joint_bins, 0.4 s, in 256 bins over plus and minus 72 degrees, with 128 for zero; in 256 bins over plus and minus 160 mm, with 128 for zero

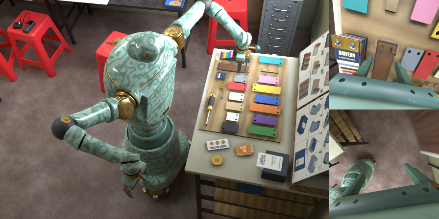R joints 35 125 -32 124 140 -83 36, 317 -474 228, 0 0 -100, 0 -100 0, 110. L joints 107 93 -116 112 107 -86 -118, 364 487 47, 0 0 -100, 29 -96 0, 62. Torso joints 260. Base. Camera 871 -901 1701, -36 45 -82, 85 51 -9

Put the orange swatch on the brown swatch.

128 128 128 128 128 128 128 255 134 113 133 126 140 116 144 39 128 128 128 128
